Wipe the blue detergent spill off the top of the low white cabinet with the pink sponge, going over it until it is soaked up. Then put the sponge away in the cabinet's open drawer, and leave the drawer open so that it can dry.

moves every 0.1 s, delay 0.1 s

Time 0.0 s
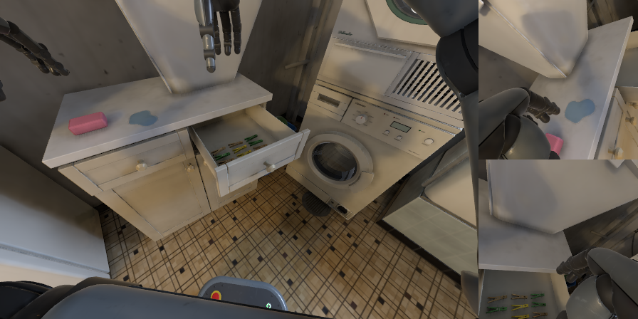C547 R486529349500600499512501599096t517487622i529606624m506607625r482607621e563511295 L397535333501600500488501401096t517513622i529394623m506393625r482393621e371549248

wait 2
L497502503500498499500
L492506509500495498500e500503503
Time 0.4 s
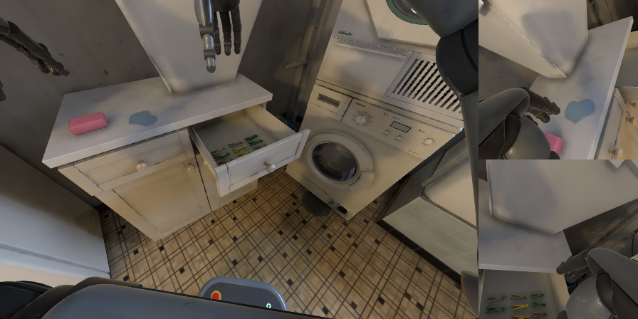C547 R486529349500600499512501599096t517487622i529606624m506607625r482607621e563511295 L397535333501600500488501401096t517513622i529394623m506393625r482393621e371549248

L486510515500492498500e500506506
L482513519500489497500e500509508
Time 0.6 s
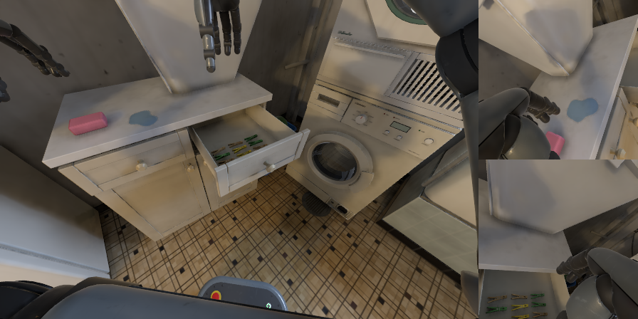C547 R486529349500600499512501599096t517487622i529606624m506607625r482607621e563511295 L396536335502600500491500400096t517513622i529394623m506393625r482393621e371550248

L478517523499487496500e500510509
L476522527499485497500e501509513
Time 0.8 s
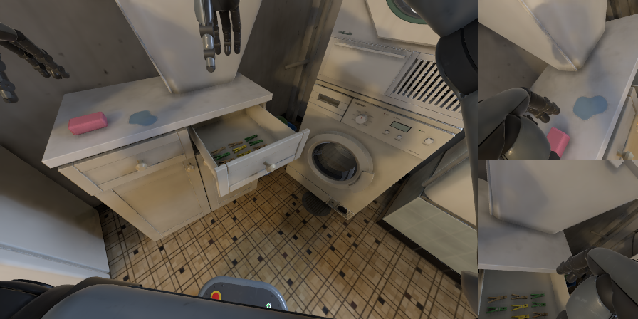C547 R486529349500600499512501599096t517487622i529606624m506607625r482607621e563511295 L391539340505600500502500400096t517513622i529394623m506393625r482393621e371551250

L475526530499484498500e501512513
L475529531499483498500e502513516
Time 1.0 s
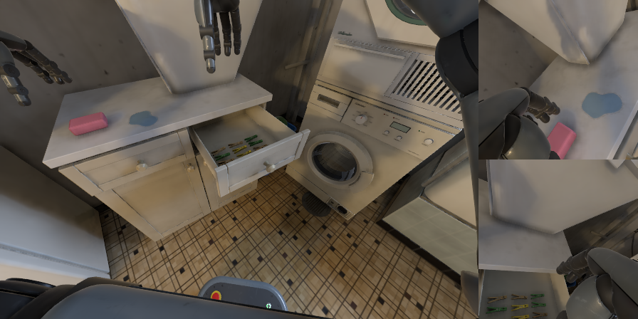C547 R486529349500600500512500599096t517487622i529606624m506607625r482607621e563511295 L385544346508600500513499401096t517513622i529394623m506393625r482393621e372553253

L477530532499483499500e502511517
Re500502500 L478531531499484501500e503511517
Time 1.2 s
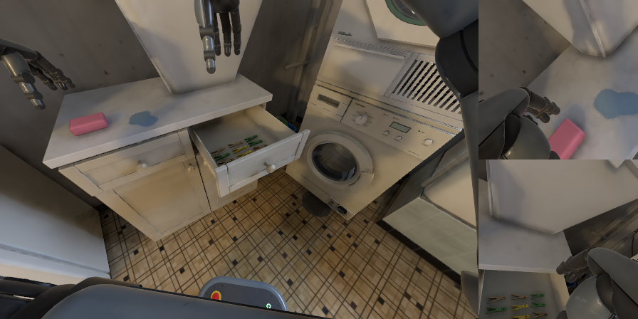C547 R486529349500600500512500599096t517487622i529606624m506607625r482607621e563511295 L380551353510600499526497403096t517513622i529394623m506393625r482393621e372555256

L481529529500485503500e504511518
L485528526500487504500e504509517
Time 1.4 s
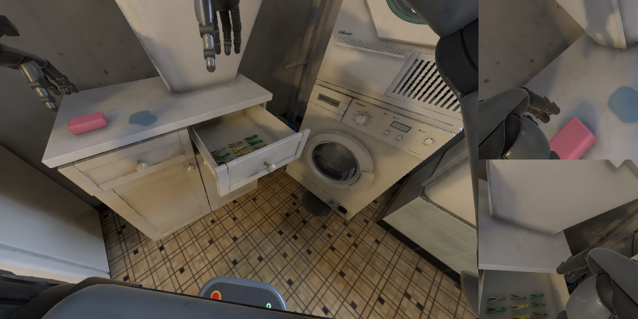C547 R486529349500600500512501599096t517487622i529606624m506607625r482607621e563511295 L375557359509600499537496407096t517513622i529394623m506393625r482393621e373557260

L488525524500489505500e504506514
L490521520500490505500e504505514
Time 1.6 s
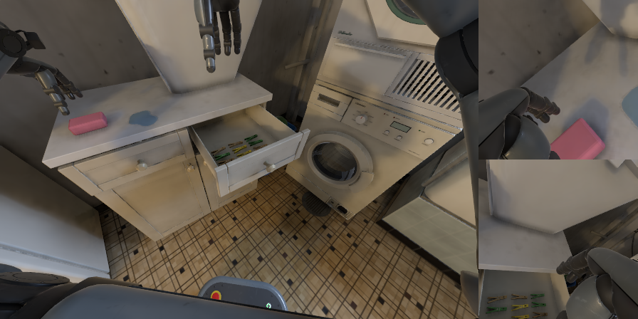C547 R486529349500600500512500599096t517487622i529606624m506607625r482607621e563511295 L372563365506600499545497411096t517513622i529394623m506393625r482393621e374559263

L492516516501492504500e504507511
L495511512501495503500
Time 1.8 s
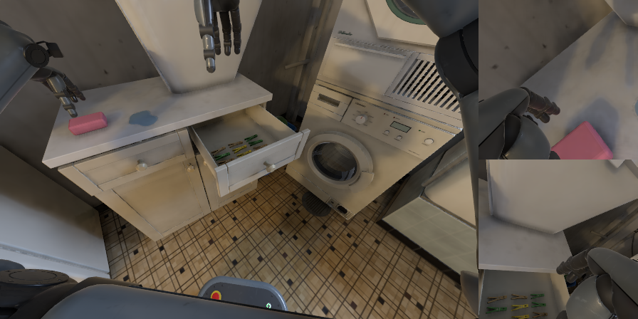C547 R486529349500600500512500599096t517487622i529606624m506607625r482607621e563511295 L370566368503600499550498414096t517513622i529394623m506393625r482393621e375560266

L497507507500497502500
hold
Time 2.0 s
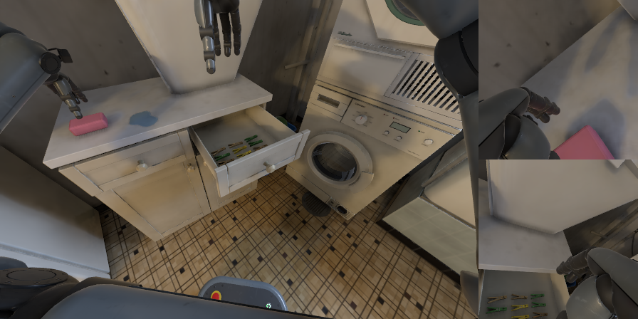C547 R486529349500600500512500599096t517487622i529606624m506607625r482607621e563511295 L369570371501600500554499416096t517513622i529394623m506393625r482393621e375561268

L500500500501500501500
hold
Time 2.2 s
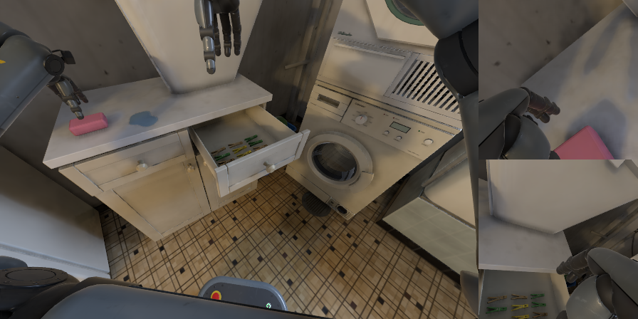C547 R486529349500600499512501599096t517487622i529606624m506607625r482607621e563511295 L369570372500600500555499416096t517513622i529394623m506393625r482393621e375561269

hold
L500505498t500497501i500503501m500504500r500504500
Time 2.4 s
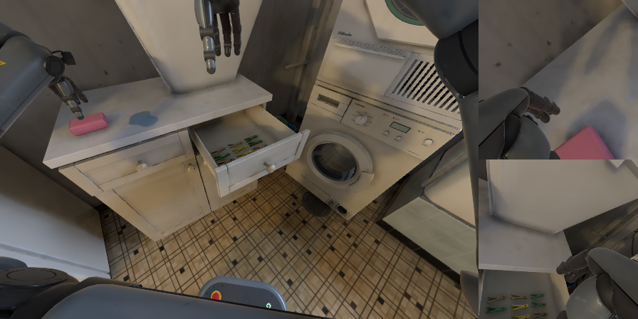C547 R486529349500600499512501599096t517487622i529606624m506607625r482607621e563511296 L369570372500600500555500416096t517513622i529394623m506393625r482393621e375562269

L500511496t500491502i499509501m500509500r501510500
L500520495t500496501i500502501m500501500r500506500
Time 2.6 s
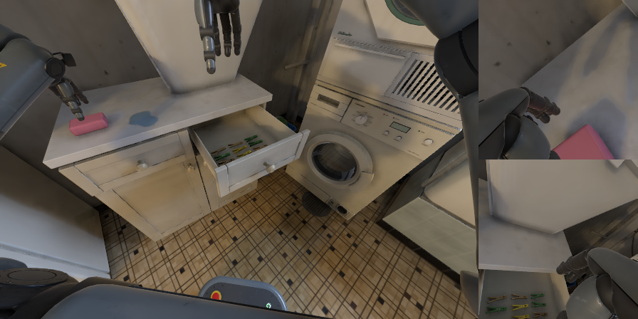C547 R486529349500600499512501599096t517487622i529606624m506607625r482607621e563511295 L369571371500600500555500416096t517512622i529395624m506394625r482394621e375562268

L499525496t500481503i499510502m500506500r500505500
L500522498t500497500i500504500r500503500
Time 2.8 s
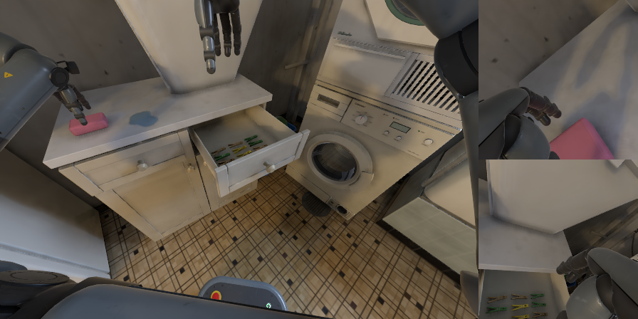C547 R486529349500600499512501599096t517487622i529606624m506607625r482607621e563511296 L369576370500600500555500416092t517506624i529398625m506398625r483401621e375564266

L500515499t500488502i500507501m500504500
L500508499t500505499i501494498m500501500r500501500
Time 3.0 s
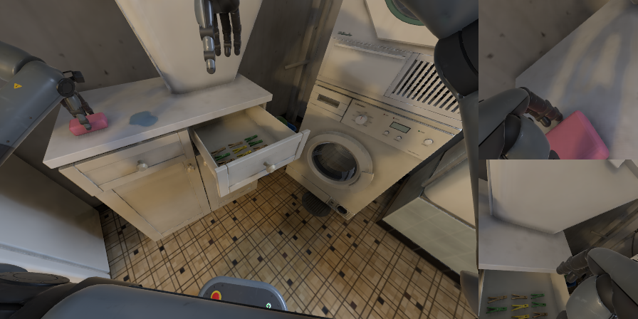C547 R486529349500600499512501599096t517487622i529606624m506607625r482607621e563511295 L369581370500600500555500416078t517499625i528406627m506402625r483403621e375567265

Li500497499
Lt500492500i500504500m500505500
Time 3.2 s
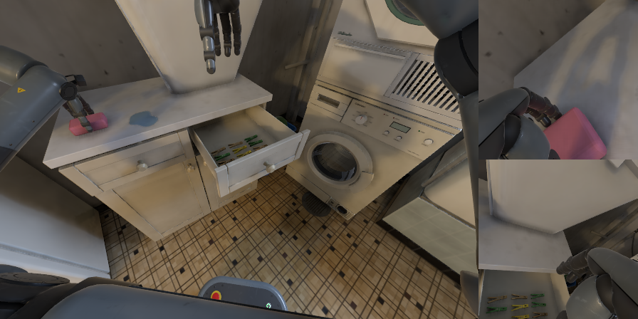C547 R486529349500600499512501599096t517487622i529606624m506607625r482607621e563511295 L368582370500600500555500416080t517499625i528403626m506402625r483403621e375568264

Lt500503499i500500499m500501500
Lt500502500i500499500m500501500r500503500
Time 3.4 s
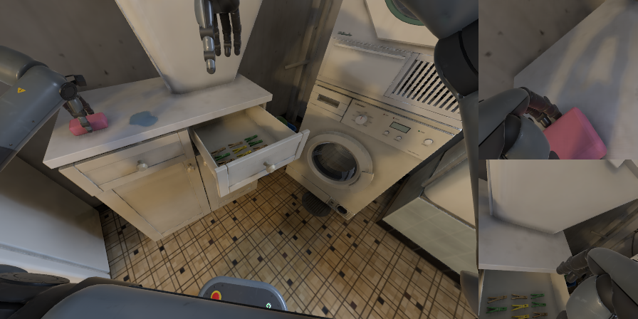C547 R486529349500600499512501599096t517487622i529606624m506607625r482607621e563511296 L368582370500600500555500416075t517496625i528406626m506405625r483403621e375568264

Lt500505499i500499499m500502500r500502500
Lt500496499i499507500m500508500r501507500
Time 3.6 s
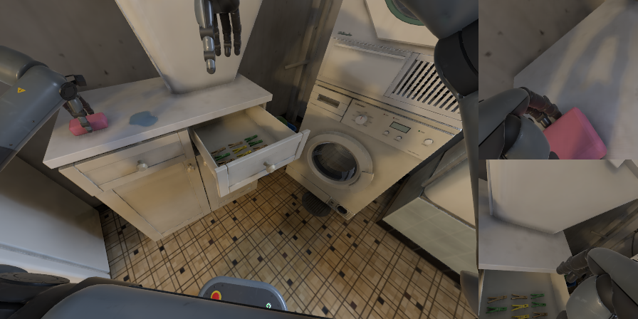C547 R486529349500600499512501599096t517487622i529606624m506607625r482607621e563511295 L368582370500600500555500416081t517501624i528403625m506405625r483405621e375568264

Lt500492499i499510500m500512500r501511500
Lt500491500i499511500m500512500r501512500
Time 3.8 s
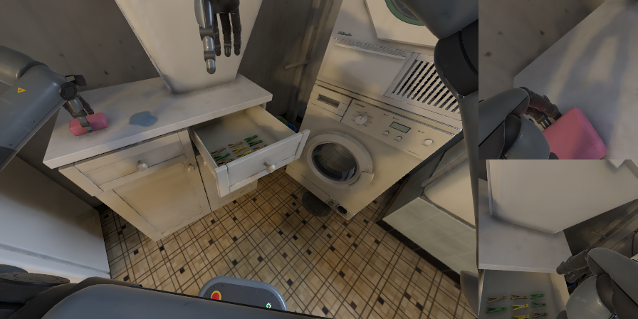C547 R486529349500600499512501599096t517487622i529606624m506607625r482607621e563511295 L368582370500600500555500416076t517499624i528406625m506408625r483407621e375568264

Lt500489500i499510500m500510500r501511500
Lt500490500i499509500m500505500r500505500
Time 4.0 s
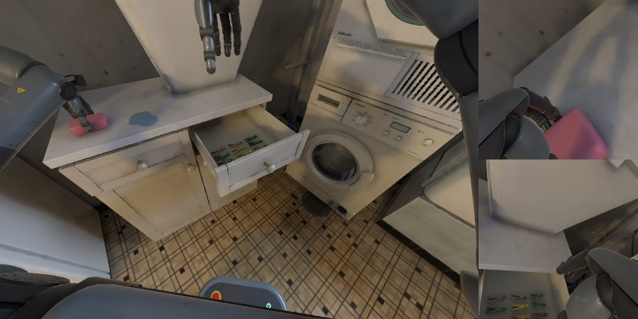C547 R486529349500600499512501599096t517487622i529606624m506607625r482607621e563511295 L368582370500600500555500416061t517493624i527415625m506417625r484417621e375568264

Li500504500m500505500r500504500
Lt500503500i500505500
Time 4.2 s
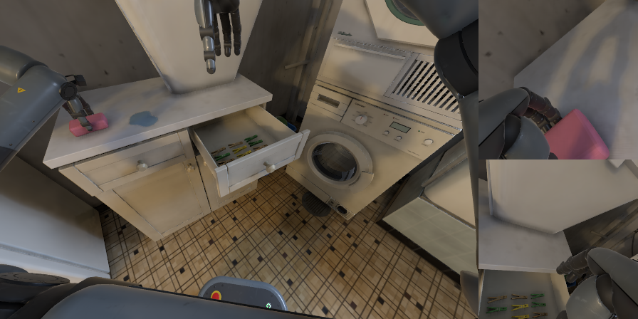C547 R486529349500600499512501599096t517487622i529606624m506607625r482607621e563511295 L368582370500600500555500416055t517490624i527419625m506419625r484420621e375568264

Lt500497500i500503500m500502500r501506500
Lt500491499i500505499m500503499
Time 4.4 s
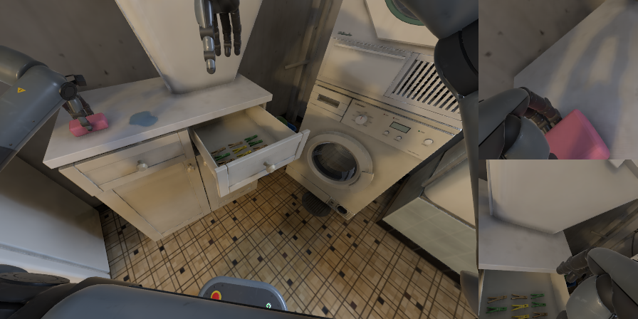C547 R486529349500600499512501599096t517487622i529606624m506607625r482607621e563511295 L368582370500600500555500416056t517493624i527420625m506421625r485421621e375568264

Lt501484499i500507499m500504499
L501499500t501485499i499507499m500505499r500503500
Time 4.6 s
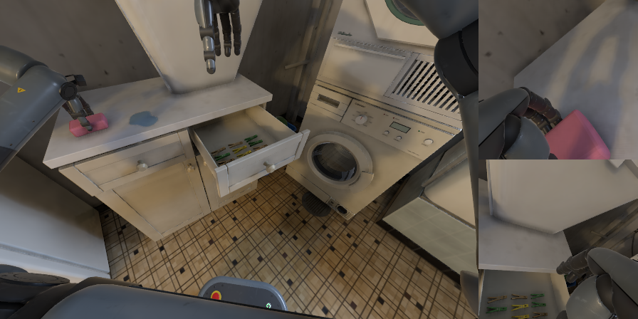C547 R486529349500600499512501599096t517487622i529606624m506607625r482607621e563511295 L368582370500600500555500416052t517490624i526421625m506422625r485424621e375568264

L501495500t501486499i499508499m500505499r500504500
L502489500t500487498i499508499m500506499r500506500
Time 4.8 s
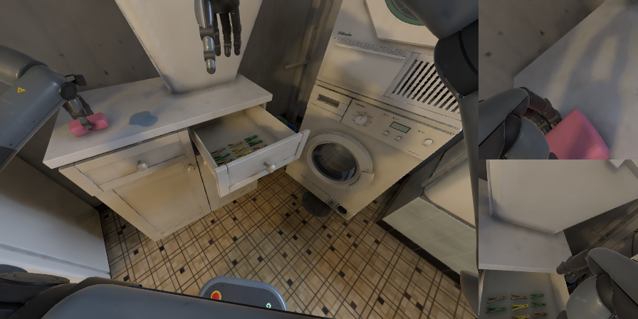C547 R486529349500600499512501599096t517487622i529606624m506607625r482607621e563511295 L368582370500600500555500416047t517486624i526423625m506423624r485424621e375568264

L510482502t500489499
L521479504t500493499i500505500m500504500r500505499
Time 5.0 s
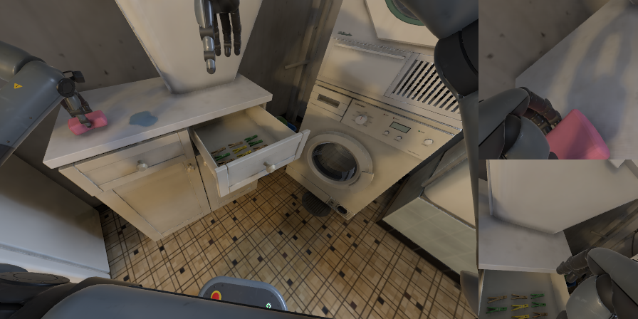C547 R486529349500600499512501599096t517487622i529606624m506607625r482607621e563511295 L369579370500600500555500416042t518483623i526425624m506425624r485426622e375567265

L536486506499501500500t500495500i500503500r500505499
L547495507t500496500
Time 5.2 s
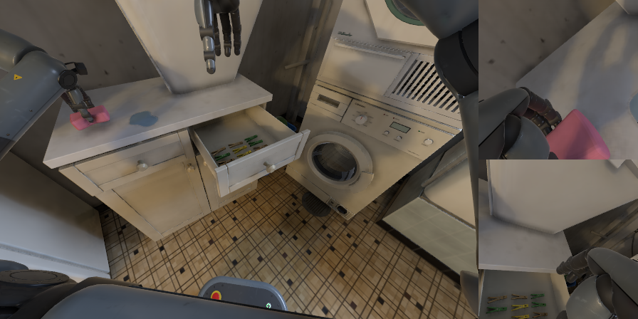C547 R486529349500600499512501599096t517487622i529606624m506607625r482607621e563511296 L373576371500600500555500416041t517483623i526426624m506426624r485427622e375565267

L552499508500502500500t500496500r500504500
L552500509t500496500i500502500r500504500
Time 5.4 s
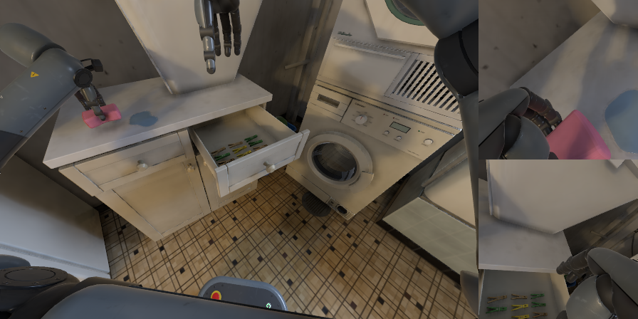C547 R486529349500600499512501599096t517487622i529606624m506607625r482607621e563511295 L386574373500600499554500416044t517486624i526425625m506427624r485429621e376564270

L551500508500502499500
L549501508500502499500
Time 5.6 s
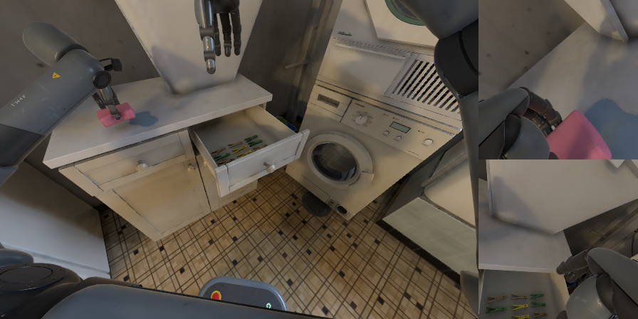C547 R486529349500600499512501599096t517487622i529606624m506607625r482607621e563511295 L397574374500600500553500415045t518487624i526425625m506427624r485430622e378565275

L540506506t499495499
L529510505
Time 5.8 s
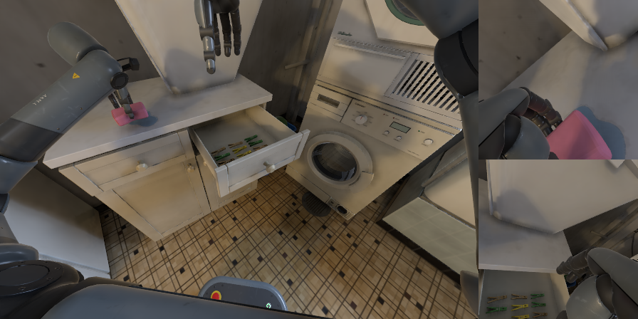C547 R486529349500600499512501599096t517487622i529606624m506607625r482607621e563511295 L407575376500600500552500414046t518488624i526425625m506427624r485430622e381566280

L516512502500501500500i500502500
L506511500t500494500m500501500
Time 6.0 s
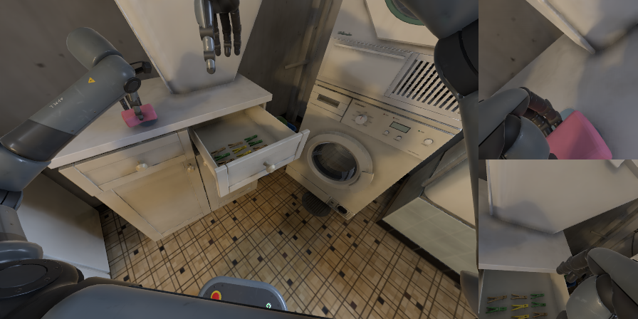C547 R486529349500600499512501599096t517487622i529606624m506607625r482607621e563511295 L412577377500600499551500414047t517489624i526425625m506427624r485430622e383567283

L501507500
L500502500500500499500
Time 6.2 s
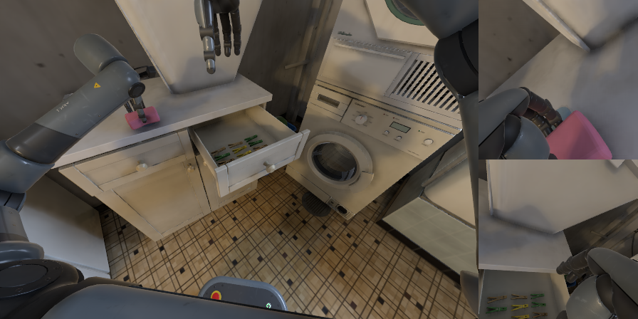C547 R486529349500600499512501599096t517487622i529606624m506607625r482607621e563511295 L413580377500600499551500414048t517489624i526424625m506427625r485430622e383568283

hold
hold
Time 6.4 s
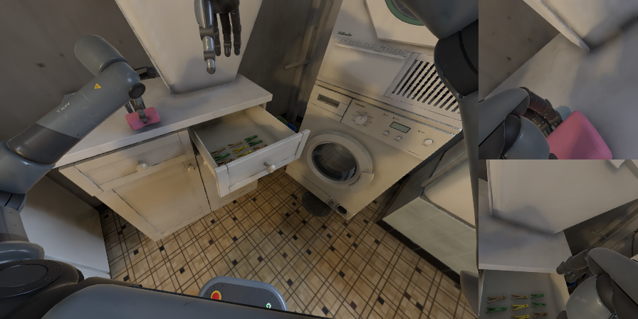C547 R486529349500600499512501599096t517487622i529606624m506607625r482607621e563511295 L413580377500600499551499414048t517490624i526424625m506427625r485430622e383569283

hold
hold
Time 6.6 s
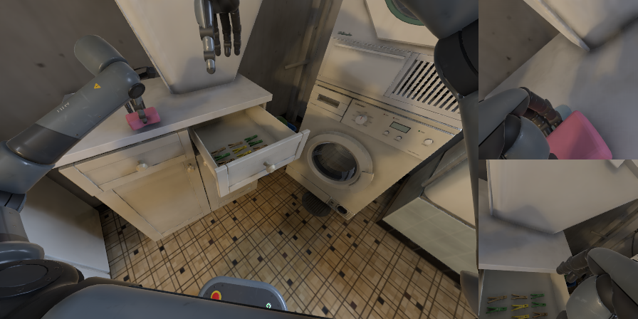C547 R486529349500600499512501599096t517487622i529606624m506607625r482607621e563511295 L413580377501600499551499414048t517490624i526424625m506427625r485430622e383569283

L500503500
L499509499501500501500
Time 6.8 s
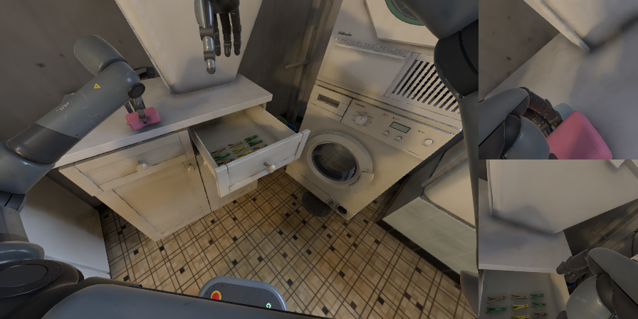C547 R486529349500600499512501599096t517487622i529606624m506607625r482607621e563511295 L413580377501600499551499414048t517490624i526424625m506427625r485430622e383569283

L498510502
L495505507
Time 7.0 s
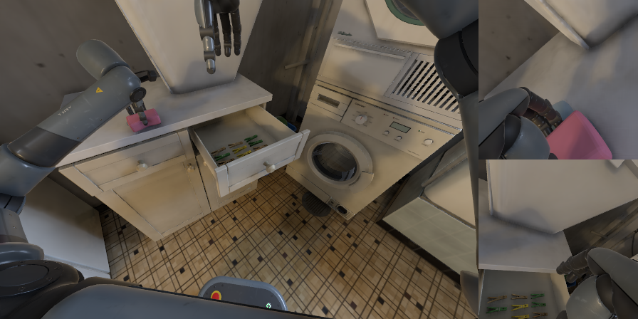C547 R486529349500600499512501599096t517487622i529606624m506607625r482607621e563511295 L413582377500600500551500414048t517490624i526424625m506427625r485430622e382569282

L493502511
L492501512
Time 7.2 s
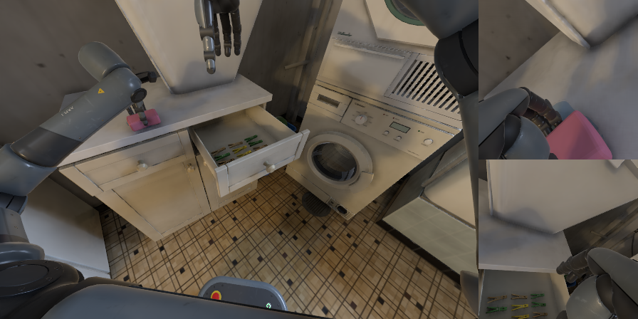C547 R486529349500600500512500599096t517487622i529606624m506607625r482607621e563511296 L411583379500600500551500414048t517490624i526424625m506427625r485430622e383570283

L492501512
L492501512
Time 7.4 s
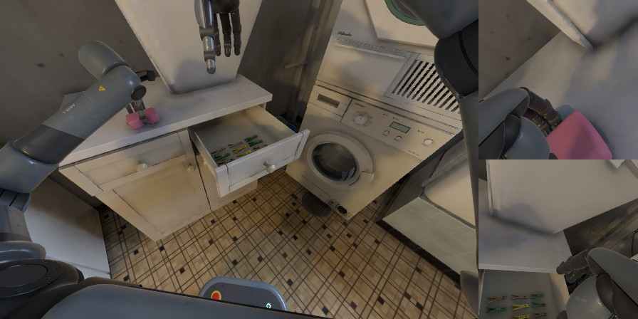C547 R486529349500600500512500599096t517487622i529606624m506607625r482607621e563511296 L410583381500600500551500414048t517490624i526424625m506427625r485430622e383570284

L491501511
L491501511
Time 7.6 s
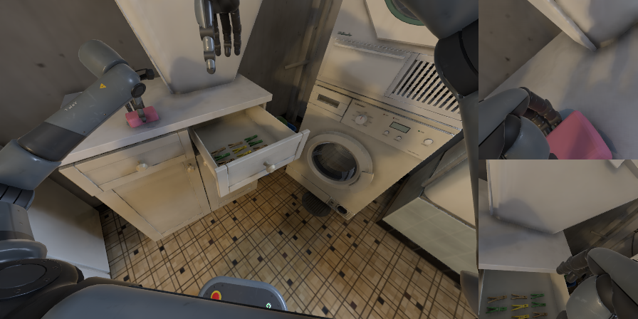C547 R486529349500600500512500599096t517487622i529606624m506607625r482607621e563511296 L408583384500600500551500414048t517490624i526424625m506427625r485430622e384570285

R500500500 L491501512
L491501512500500500500
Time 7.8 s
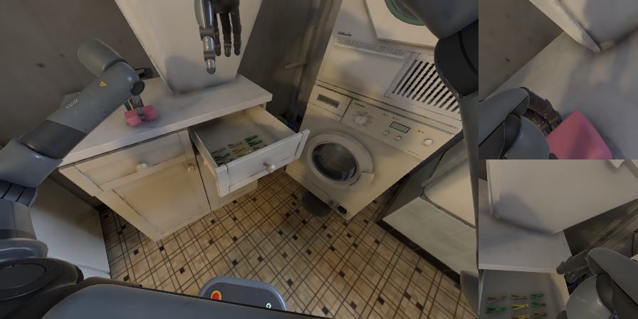C547 R486529349500600500512500599096t517487622i529606624m506607625r482607621e563511296 L406583386500600500551500414048t517490624i526424625m506427625r485430622e385569286

L492501512
L492501512
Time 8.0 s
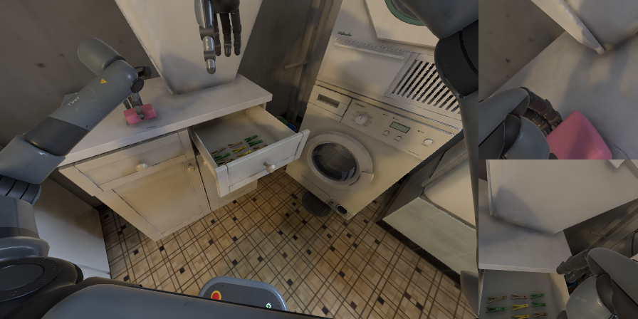C547 R486529349500600500512500599096t517487622i529606624m506607625r482607621e563511296 L405583388500600500551500414048t517490624i526424625m506427625r485430622e386569288

L491501512
L491501512
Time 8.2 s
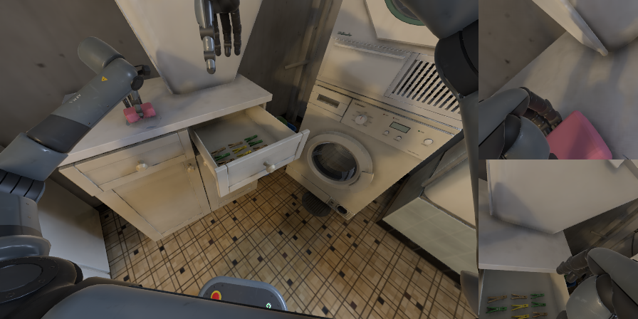C547 R486529349500600500512500599096t517487622i529606624m506607625r482607621e563511296 L402583391500600500551500414048t517490624i526425625m506427625r485430622e387569289

L491501513
L491501514
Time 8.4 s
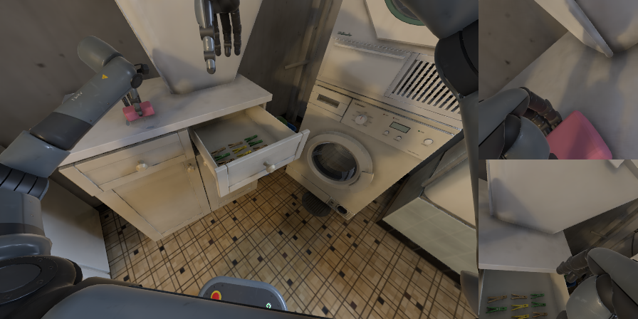C547 R486529349500600500512500599096t517487622i529606624m506607625r482607621e563511296 L400583394500600500551500414048t517490624i526425625m506427625r485430622e388569291

L494501515
L500501515
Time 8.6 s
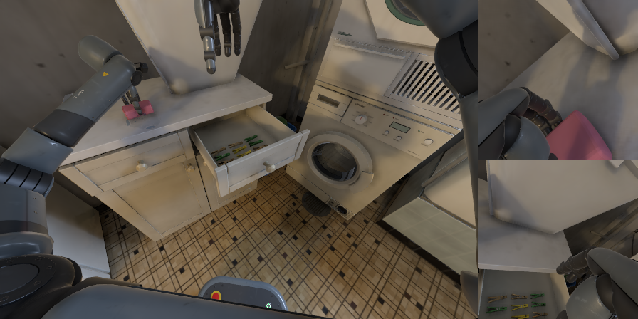C547 R486529349500600500512500599096t517487622i529606624m506607625r482607621e563511296 L399583396500600500551500414048t517490624i526425625m506427625r485431622e389568293

L509501511
L516501503
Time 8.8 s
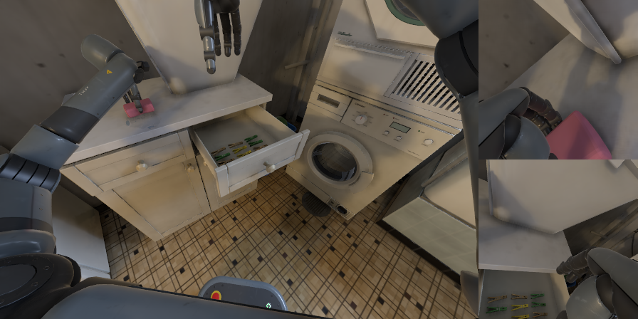C547 R486529349500600500512500599096t517487622i529606624m506607625r482607621e563511296 L399582400500600500551500414048t517490624i526425625m506427625r485430622e392568295

L520501496
L519501492t500494500
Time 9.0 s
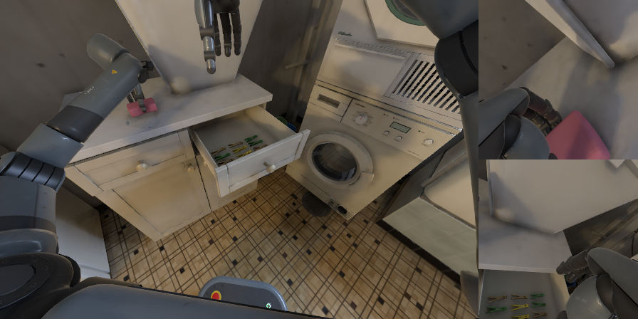C547 R486529349500600499512501599096t517487622i529606624m506607625r482607621e563511295 L403583400500600500551500414048t517490624i526424625m506427625r485430622e393568296

L518500489
L517501486
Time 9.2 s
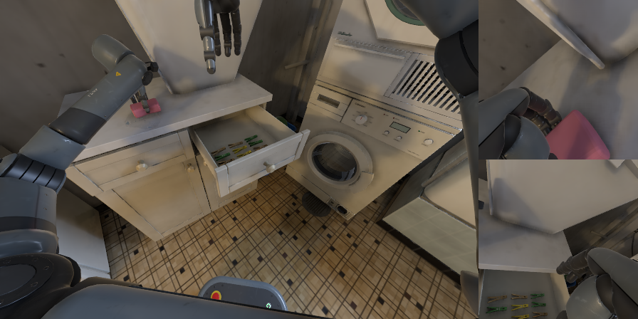C547 R486529349500600499512501599096t517487622i529606624m506607625r482607621e563511296 L407583398499600500551501414048t517490624i526424625m506427625r485430622e393569296

L515501484
L514500482
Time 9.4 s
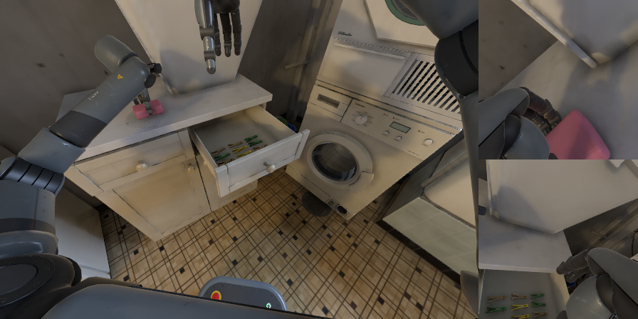C547 R486529349500600499512501599096t517487622i529606624m506607625r482607621e563511295 L410583395500600501551501414048t517490624i526424625m506426625r485430622e392570295

L513501480
L511501478
